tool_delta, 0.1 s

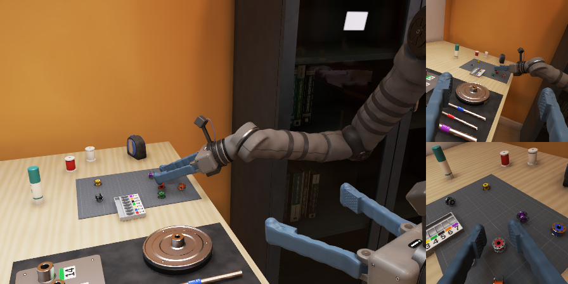R -130 453 950, -88 44 19, 21 0 98, 33. L 135 274 457, -55 7 84, 83 -7 55, 124. Camera 493, 0 36 93, 100 0 0

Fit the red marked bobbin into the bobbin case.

R484499506
